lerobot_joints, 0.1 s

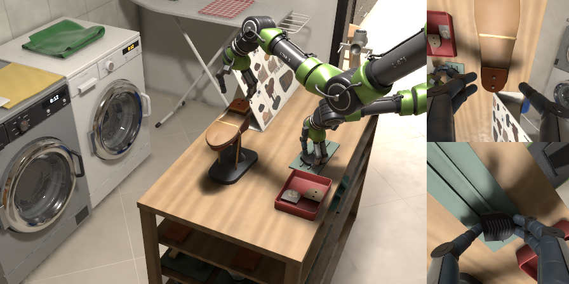R joints -26 -2 82 -39 -65 -105, 460 -103 31, 0 0 -100, -81 59 0, 50, tips 0 -33 146, 12 34 147, -12 34 147. L joints -21 35 71 -14 -69 -156, 696 3 271, -1 -2 -100, 100 2 -1, 71, tips 0 45 146, 12 -44 147, -12 -43 147. Torso joints 845. Base. Camera 70 1201 1019, 42 -71 -57, -86 -51 -1
{"right_j1.pos": -26.4, "right_j2.pos": -1.6, "right_j3.pos": 81.7, "right_j4.pos": -38.9, "right_j5.pos": -64.7, "right_j6.pos": -105.3, "right_grip.pos": 40, "right_thumb_x.pos": 0.0, "right_thumb_y.pos": -33.3, "right_thumb_z.pos": 145.7, "right_index_x.pos": 11.5, "right_index_y.pos": 33.8, "right_index_z.pos": 146.9, "right_middle_x.pos": -11.5, "right_middle_y.pos": 33.9, "right_middle_z.pos": 146.9, "left_j1.pos": -21.4, "left_j2.pos": 34.9, "left_j3.pos": 70.5, "left_j4.pos": -14.2, "left_j5.pos": -68.6, "left_j6.pos": -156.0, "left_grip.pos": 56, "left_thumb_x.pos": 0.0, "left_thumb_y.pos": 45.0, "left_thumb_z.pos": 145.9, "left_index_x.pos": 11.5, "left_index_y.pos": -43.6, "left_index_z.pos": 146.9, "left_middle_x.pos": -11.5, "left_middle_y.pos": -43.1, "left_middle_z.pos": 146.9, "t1.pos": 845.3, "forward.pos": 0.0, "left.pos": 0.0, "turn_left.pos": 0.0}

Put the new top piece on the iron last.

{"right_j1.pos": -26.4, "right_j2.pos": -1.6, "right_j3.pos": 81.6, "right_j4.pos": -38.9, "right_j5.pos": -64.7, "right_j6.pos": -105.3, "right_grip.pos": 28, "right_thumb_x.pos": 0.0, "right_thumb_y.pos": -26.4, "right_thumb_z.pos": 144.1, "right_index_x.pos": 11.5, "right_index_y.pos": 28.4, "right_index_z.pos": 145.9, "right_middle_x.pos": -11.5, "right_middle_y.pos": 28.5, "right_middle_z.pos": 145.9, "left_j1.pos": -15.0, "left_j2.pos": 40.5, "left_j3.pos": 64.7, "left_j4.pos": -5.7, "left_j5.pos": -68.2, "left_j6.pos": -160.3, "left_grip.pos": 62, "left_thumb_x.pos": 0.0, "left_thumb_y.pos": 48.2, "left_thumb_z.pos": 145.8, "left_index_x.pos": 11.5, "left_index_y.pos": -47.2, "left_index_z.pos": 146.8, "left_middle_x.pos": -11.5, "left_middle_y.pos": -46.7, "left_middle_z.pos": 146.8, "t1.pos": 845.3, "forward.pos": -0.1, "left.pos": 0.0, "turn_left.pos": 0.0}
